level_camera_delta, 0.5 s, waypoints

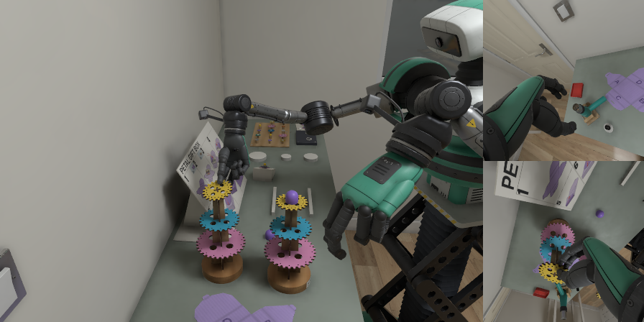R -68 476 839, -27 42 -87, 19 91 38, 0, tips 15 39 123, 23 54 124, 6 53 125, -10 43 56, -22 42 51. L 161 344 428, -1 100 2, 88 0 48, 59, tips 15 -10 124, 24 -84 126, 6 -84 126, -10 -40 66, -21 -39 60. Base. Camera 751, -1 44 90, 100 3 0

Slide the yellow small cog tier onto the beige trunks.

R501513500478502518500t500513495i499495498m500495498r500500500l500500500 L500500500500500500499t500500500i500500500m500500500r500500500l500500499 B500500500
